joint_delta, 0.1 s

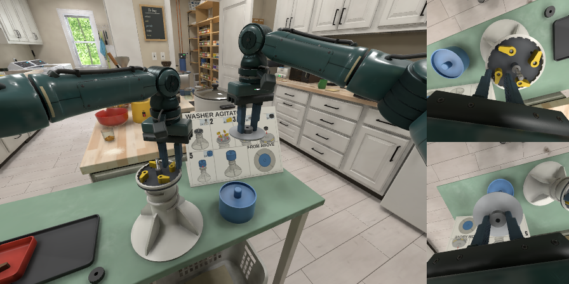R joints 117 33 -99 69 110 -103 26, 536 -227 307, -1 1 -100, -17 99 1, 31. L joints 112 1 -106 58 117 -90 31, 532 -15 228, -1 1 -100, 38 92 0, 27. Torso joints 376. Base. Camera 118 -23 502, 86 -22 -47, -25 -97 0

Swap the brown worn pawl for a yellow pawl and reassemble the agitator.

R500500500500500500500470 L500499500499500499499501 B500500500
